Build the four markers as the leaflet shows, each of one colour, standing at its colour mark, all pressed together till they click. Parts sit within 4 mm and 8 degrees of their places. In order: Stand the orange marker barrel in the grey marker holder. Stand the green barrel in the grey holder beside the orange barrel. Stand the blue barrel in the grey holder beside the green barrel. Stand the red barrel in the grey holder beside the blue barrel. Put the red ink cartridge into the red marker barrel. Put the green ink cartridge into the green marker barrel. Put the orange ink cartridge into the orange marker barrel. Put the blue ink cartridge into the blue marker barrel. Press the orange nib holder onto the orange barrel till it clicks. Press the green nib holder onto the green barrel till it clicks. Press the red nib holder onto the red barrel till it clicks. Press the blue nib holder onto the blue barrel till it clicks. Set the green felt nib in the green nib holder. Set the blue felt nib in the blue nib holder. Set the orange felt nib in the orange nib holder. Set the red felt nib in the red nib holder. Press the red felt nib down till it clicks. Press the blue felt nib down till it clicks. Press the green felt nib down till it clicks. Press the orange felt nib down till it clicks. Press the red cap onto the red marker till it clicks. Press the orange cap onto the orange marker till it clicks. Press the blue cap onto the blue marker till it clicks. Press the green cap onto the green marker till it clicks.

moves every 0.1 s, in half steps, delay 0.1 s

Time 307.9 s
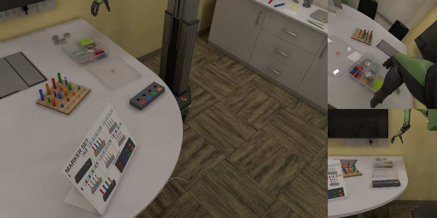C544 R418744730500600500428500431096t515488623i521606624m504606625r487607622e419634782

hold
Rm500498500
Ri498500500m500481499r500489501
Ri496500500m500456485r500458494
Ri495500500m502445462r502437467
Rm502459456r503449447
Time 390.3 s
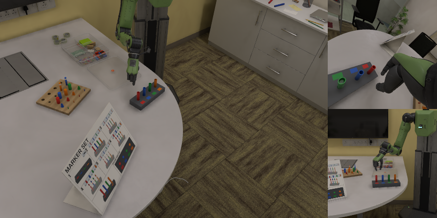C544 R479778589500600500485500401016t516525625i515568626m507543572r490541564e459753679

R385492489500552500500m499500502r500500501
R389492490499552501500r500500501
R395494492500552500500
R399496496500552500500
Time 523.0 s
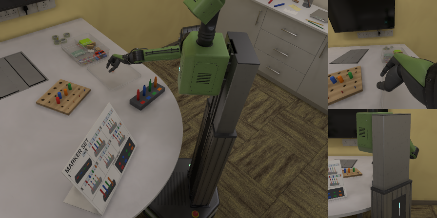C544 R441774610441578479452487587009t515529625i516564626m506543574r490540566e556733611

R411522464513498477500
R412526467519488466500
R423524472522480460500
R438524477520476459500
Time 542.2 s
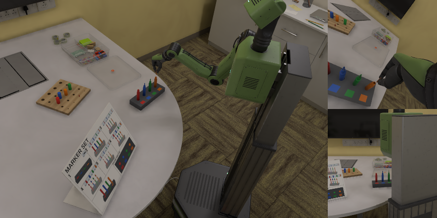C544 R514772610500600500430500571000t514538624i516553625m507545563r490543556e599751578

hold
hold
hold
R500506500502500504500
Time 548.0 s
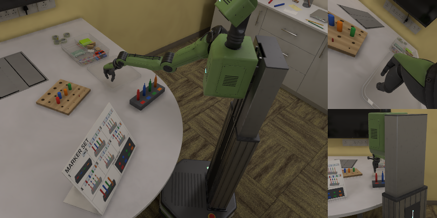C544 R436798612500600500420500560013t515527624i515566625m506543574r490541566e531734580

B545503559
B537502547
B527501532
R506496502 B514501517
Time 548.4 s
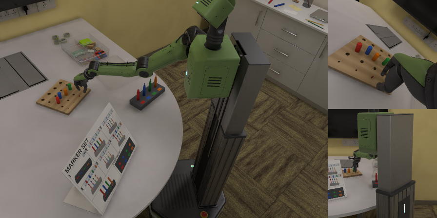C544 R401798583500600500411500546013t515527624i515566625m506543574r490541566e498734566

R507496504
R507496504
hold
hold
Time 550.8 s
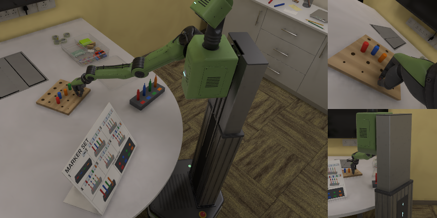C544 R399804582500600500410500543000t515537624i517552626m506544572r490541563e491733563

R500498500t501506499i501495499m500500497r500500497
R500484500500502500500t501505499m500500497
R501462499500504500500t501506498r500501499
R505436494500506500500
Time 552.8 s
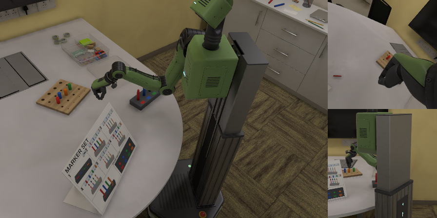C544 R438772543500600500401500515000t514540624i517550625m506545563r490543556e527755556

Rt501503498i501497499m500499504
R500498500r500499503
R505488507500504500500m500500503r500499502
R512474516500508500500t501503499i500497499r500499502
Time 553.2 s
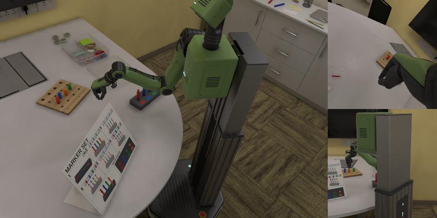C544 R439772543500600500401500515000t514540624i517551625m506544566r490542559e527755556

R529470536500518500500
R547472555500530500500
R555478567500536500500
R555488567500538500500
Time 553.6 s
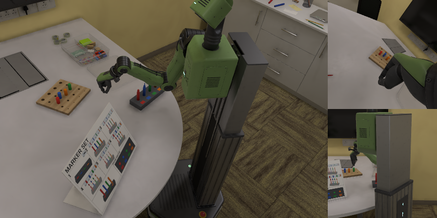C544 R446766552500600500405500532000t514539624i517551625m506544567r490541560e529754564

R546494557500534500500
R535498545500528500500
R520498526501516499500
hold
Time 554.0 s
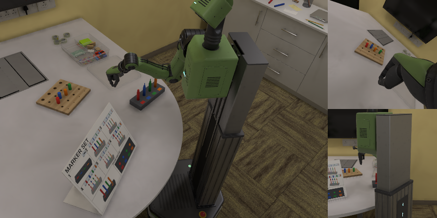C544 R455765563499600500415500553000t514539624i517551625m506544567r490541560e536751578

hold
hold
R500500500500500500500t501502500i501500500
Rt500492502i499513503m500499501
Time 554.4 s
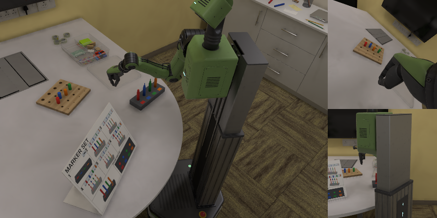C544 R455764564500600500416500554000t514539624i517551625m506544567r490541560e536750579

Rt500473503i498534503m500499503r500500502
Rt501461502i498546500m500500505r500499504
Rt501459498i500541495m500500502r500499505
Rt500473496i500524495m500500504r500499504
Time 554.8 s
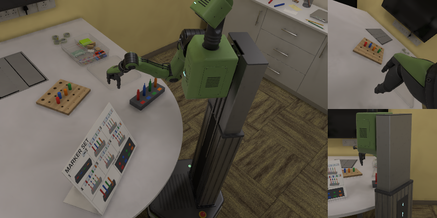C544 R455764564500600500416500554043t515509627i515591628m506544571r490541563e536750579

Rt500485496i500510497
hold
hold
Rt500499500 B499500501
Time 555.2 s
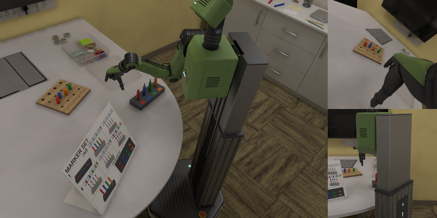C544 R455764564500600500416500554071t515488623i515604624m506543574r490540566e536750579

B497500505
B493500510
B488500517
B483500523
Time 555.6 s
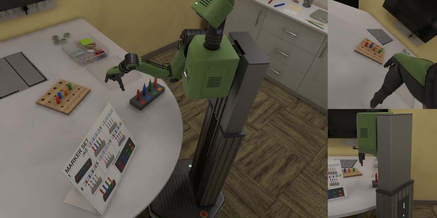C544 R456764562500600500415500552071t515487623i515604624m506543574r490540566e537750578

B480499529
B476499535
B472499539
B468499544
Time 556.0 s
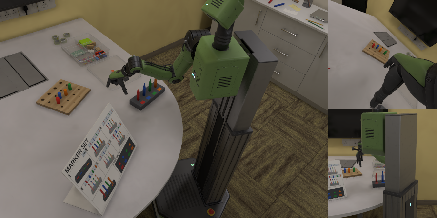C544 R461764552500600500410500544071t515488623i515604624m506543574r490540566e539750577

B465498550
R501500499 B461498555
B458498557
B455497561
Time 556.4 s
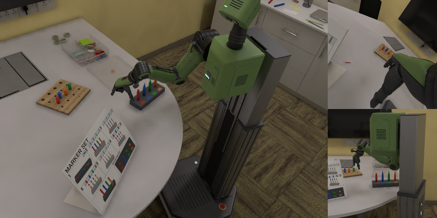C544 R470764538500600500404500529071t515488623i515604624m506543574r490540566e543751574

B452497566
B450497569
B448496572
B445496576
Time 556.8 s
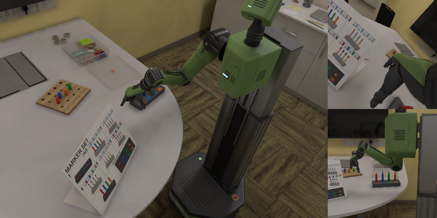C544 R486764521500600500400500509071t515488623i515604624m506543574r490540566e550751571

B443496577
R501498501 B442496579
B441495582
B440495583
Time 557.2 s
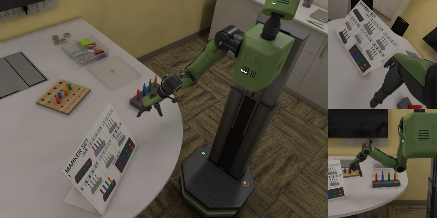C544 R509764506500600500401500485071t515488623i515604624m506543574r490540566e558751570

B440495582
R500500500 B440495582
B439495583
B439495583
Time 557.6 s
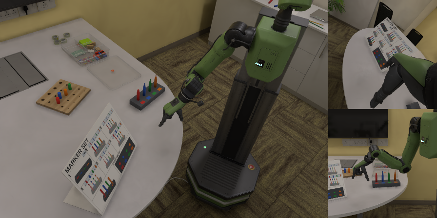C544 R536764496500600500408500460071t515488623i515604624m506543574r490540566e567751571

B440495583
B441495582
B442495580
B443495577
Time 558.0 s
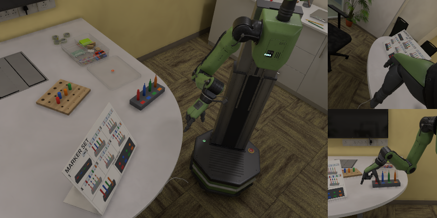C544 R565764494500600500422500438071t515488623i515604624m506543574r490540566e576751575

B445495575
B447495572
B449496568
B451496564
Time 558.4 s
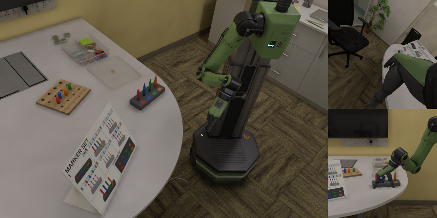C544 R591764499500600500438500421071t515488623i515604624m506543574r490540566e583751580

B454496562
B458497557
B461497551
B464497547
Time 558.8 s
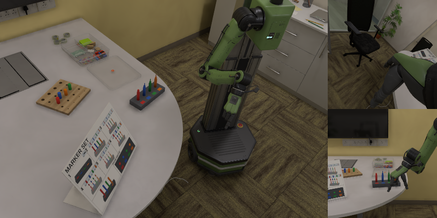C544 R610764507500600500455500411071t515488623i515604624m506543574r490540566e587751585

B467498541
R500500500 B471498535
B475498530
B479499524
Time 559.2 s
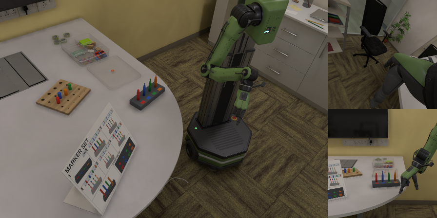C544 R624764515500600500468500405071t515488623i515604624m506543574r490540566e590751589

B483499518
R499502499 B487499515
B491499511
B495499506
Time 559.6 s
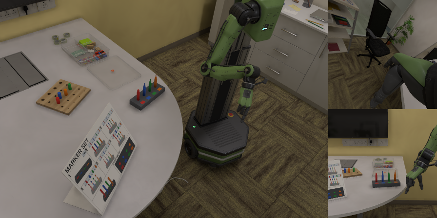C544 R628764520500600500473500404071t515488623i515604624m506543574r490540566e590750592

B499499501
B501499495
R500500500 B501499490
B500499483
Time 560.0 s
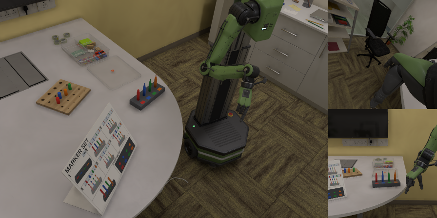C544 R627764520500600500472500404071t515488623i515604624m506543574r490540566e590750593

B500499475
B500499466
B500499460
B499499454
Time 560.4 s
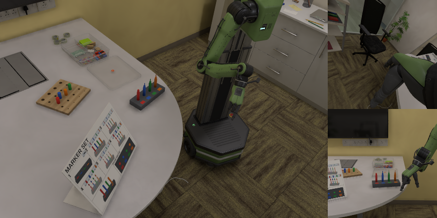C544 R616764523500600500464500407071t515488623i515604624m506543574r490540566e586750598

R499500501 B499499449
B500499442
B500499437
B499499434
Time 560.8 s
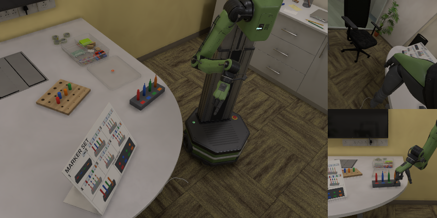C544 R595764531500600500449500414071t515488623i515604624m506543574r490540566e578750609

B499499430
R499500501500502500500 B500499425
R499500501 B499499423
B499499421
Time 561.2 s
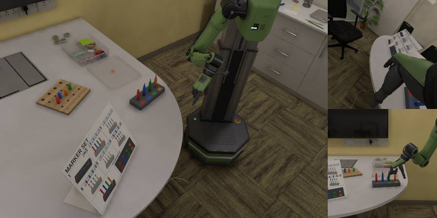C544 R570764546500600500431500428071t515488623i515604624m506543574r490540566e571750626

B499499418
B499499417
B499499417
B499499417
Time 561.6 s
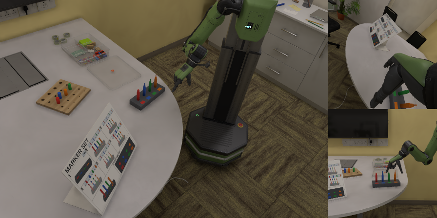C544 R546764569500600500415500447071t515488623i515604624m506543574r490540566e567750646

B498499418
B498498418
B499498419
B499498423
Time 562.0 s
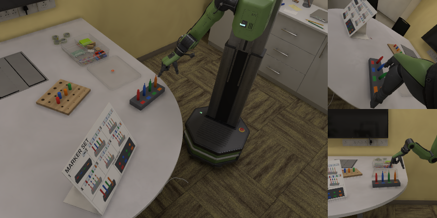C544 R529764598500600500405500470071t515488623i515604624m506543574r490540566e569750667

B498498427
B498498430
B498498433
B498498437
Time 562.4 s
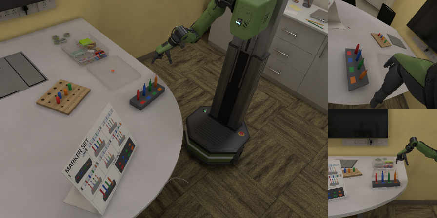C544 R521764626500600500400500492071t515488623i515604624m506543574r490540566e574750685

B498498442
B499498448
B499498454
B499498461
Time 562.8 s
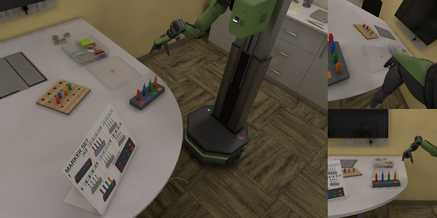C544 R518764648500600500400500509071t515488623i515604624m506543574r490540566e582750698

B499498467
R500498497 B499497473
R500500497500498500500 B499497480
B500497487
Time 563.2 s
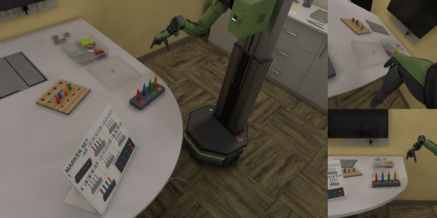C544 R519764661500600500402500518071t515488623i515604624m506543574r490540566e587750705

B500497494
B504497501
B513498505
R499500499 B524498512
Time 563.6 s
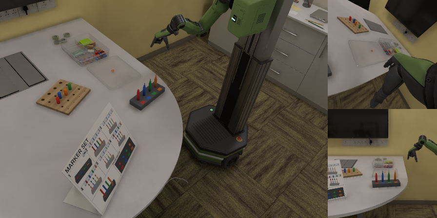C544 R519764664500600500402500520071t515488623i515604624m506543574r490540566e589750707

B535498521
R494502495 B544499527
B552500532
B558501533
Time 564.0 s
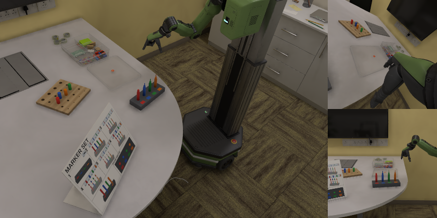C544 R504764652500600500402500517071t515488623i515604624m506543574r490540566e576750699

B563502532
B566502531
B567503530
B565503529
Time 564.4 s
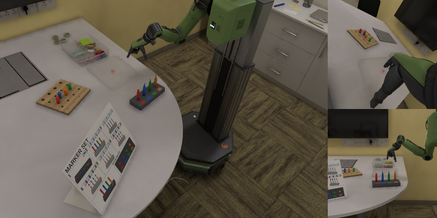C544 R480764628500600500401500510071t515488623i515604624m506543574r490540566e549750680

B562503526
B558503522
B552503520
B544503516
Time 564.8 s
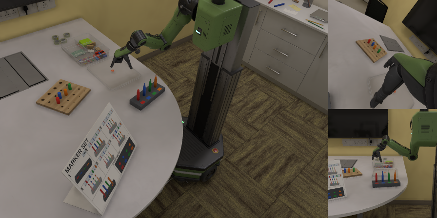C544 R459764602500600500400500503071t515488623i515604624m506543574r490540566e524750658

B534502511
B524502505
B514502502
hold
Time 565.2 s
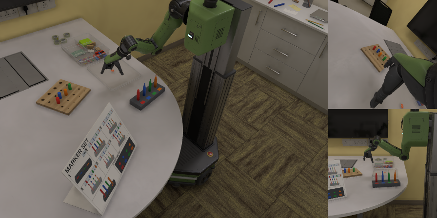C544 R449765588500600500400500500071t515488623i515604624m506543574r490540566e510750645

hold
hold
hold
hold
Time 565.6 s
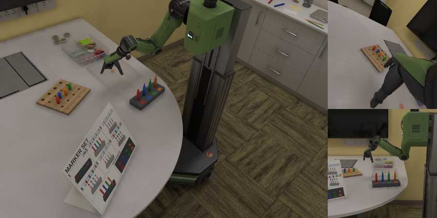C544 R449764589500600500400500500071t515488623i515604624m506543574r490540566e509750644

R496496483500492500500t500503501i500497501 B500500500
R493494462500482500500t500511501i500488501
R489506434500470500500t500511501
R485522412500460500500t500512500i500489496
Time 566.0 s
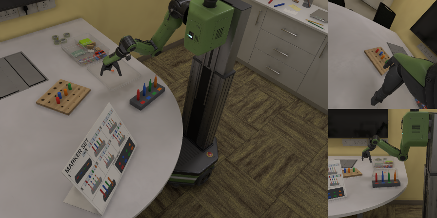C544 R448764583500600500400500491060t515495625i515595626m506543574r490540566e509751641

R481536395500456500500t500509496i500490488
R482544385500456500500t500511490i501487483
R482550382499458501500t501512483i501489486
R482554382499462501500t501510486i501490493
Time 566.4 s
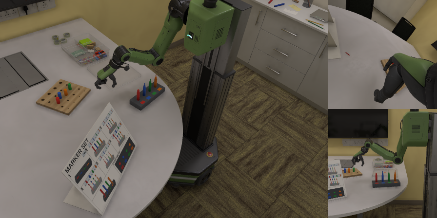C544 R444772560501600501409501459037t516509618i516579611m506543574r490540566e511755621

R480556384499466501500t501511492i501490499
R482558385499470501500t500510497i500495500
R483562386497474500500t500505499i500500499
R483564389497478500500t500501499i500499499m500500499r500500499
